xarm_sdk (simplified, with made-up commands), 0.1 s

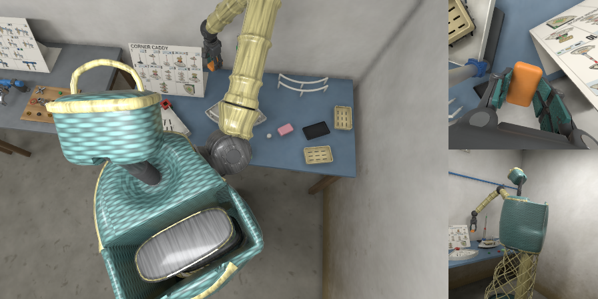R 695 -443 202, 0 -1 -100, 97 23 0, 49. Base. Camera -186 -131 1297, 34 -11 -94, -45 -89 -6
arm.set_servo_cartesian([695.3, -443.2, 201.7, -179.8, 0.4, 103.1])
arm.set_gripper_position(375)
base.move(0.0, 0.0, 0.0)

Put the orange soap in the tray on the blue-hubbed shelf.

arm.set_servo_cartesian([668.6, -426.0, 210.2, -179.4, 0.0, 118.1])
arm.set_gripper_position(289)
